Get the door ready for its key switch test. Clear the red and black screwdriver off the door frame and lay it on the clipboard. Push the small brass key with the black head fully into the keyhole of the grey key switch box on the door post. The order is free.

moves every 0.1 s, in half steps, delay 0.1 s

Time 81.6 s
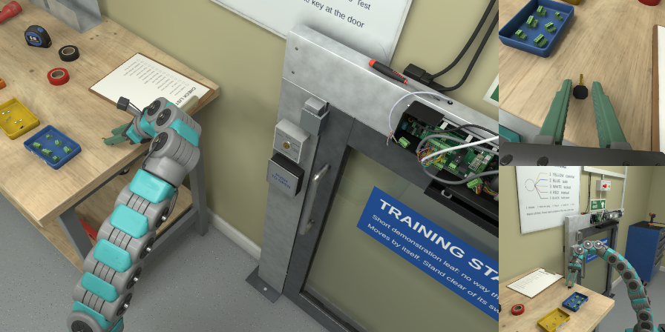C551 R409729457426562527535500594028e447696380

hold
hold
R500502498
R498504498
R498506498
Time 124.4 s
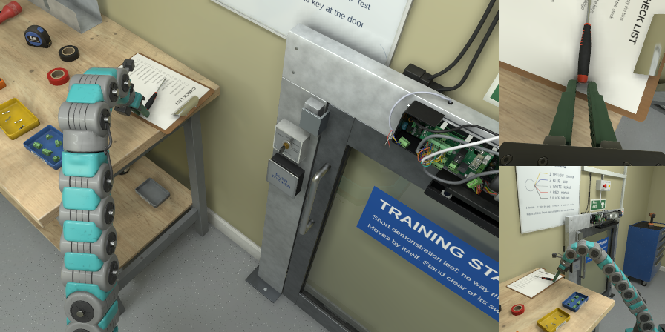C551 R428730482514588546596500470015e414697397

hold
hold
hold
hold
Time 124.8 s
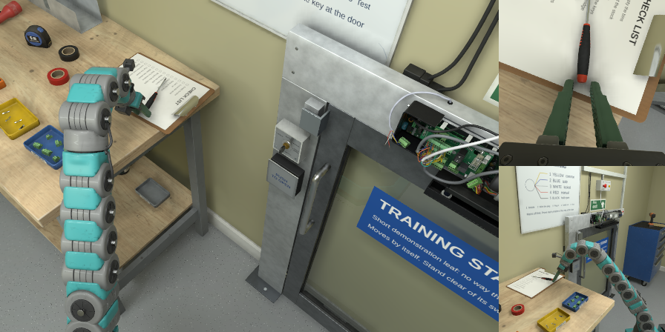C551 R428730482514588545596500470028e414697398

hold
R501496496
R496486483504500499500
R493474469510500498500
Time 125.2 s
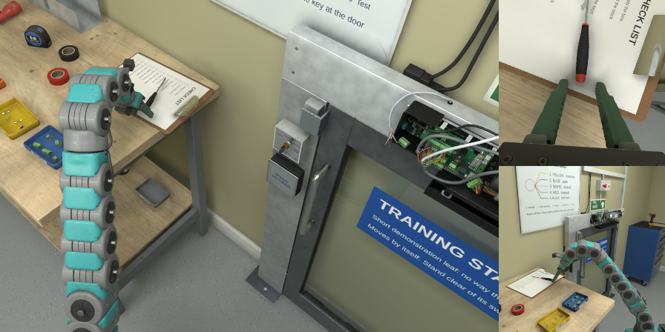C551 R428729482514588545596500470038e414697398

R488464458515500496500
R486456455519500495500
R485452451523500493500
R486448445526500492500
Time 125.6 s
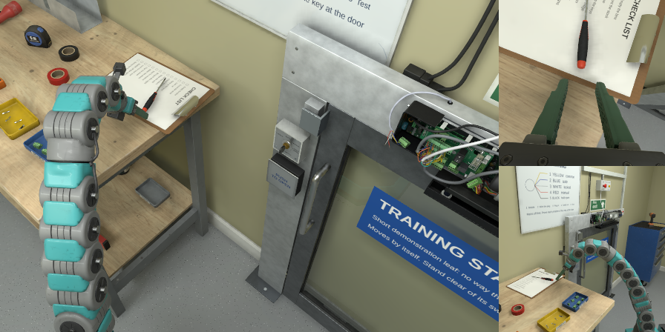C551 R426723474517582555596500470038e410688380

R487452452524500491500e478476402
R489462464519500495500
R495476479510500498500
R501490490
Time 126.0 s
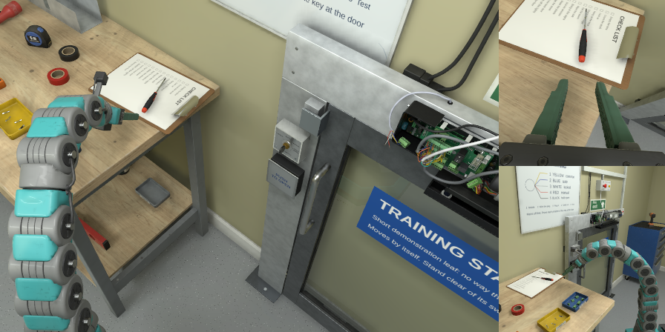C551 R422713464521570568596500471038e405682359

hold
R502498498500500500500
hold
hold
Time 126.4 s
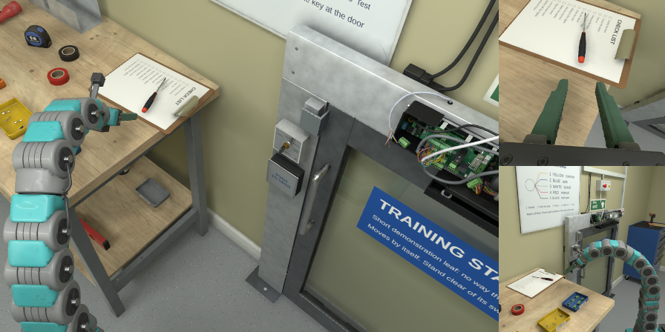C551 R422712463521569569596500471038e405682357

hold
hold
hold
hold
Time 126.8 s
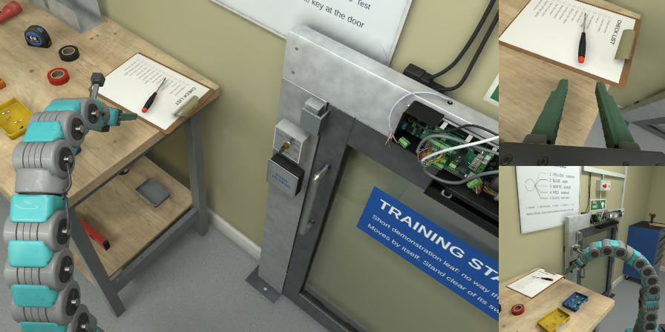C551 R422712463521569569596500471038e405682357

done
